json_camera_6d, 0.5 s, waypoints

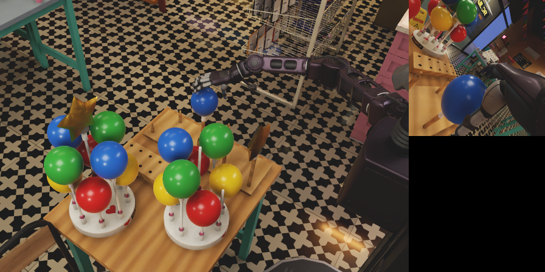R 21 -150 1461, -42 60 68, -89 -14 -43, 81, tips 13 -22 96, 18 103 95, 3 104 95, -10 105 93, -24 101 75. Base. Camera 1204, 4 -67 -74
{"arm": {"position": [0.021, -0.150, 1.461], "rotation": [0.163, 0.784, -0.599, -0.892, -0.143, -0.429], "gripper": 0.081, "thumb": [0.013, -0.022, 0.096], "index": [0.018, 0.103, 0.095], "middle": [0.003, 0.104, 0.095], "ring": [-0.010, 0.105, 0.093], "little": [-0.024, 0.101, 0.075]}, "base": [0.000, 0.000, 0.000]}

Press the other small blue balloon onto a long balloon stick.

{"arm": {"position": [0.005, -0.128, 1.486], "rotation": [0.162, 0.784, -0.599, -0.892, -0.143, -0.429], "gripper": 0.081, "thumb": [0.013, -0.026, 0.095], "index": [0.018, 0.104, 0.094], "middle": [0.003, 0.105, 0.096], "ring": [-0.010, 0.105, 0.093], "little": [-0.024, 0.101, 0.075]}, "base": [0.000, 0.000, 0.000]}
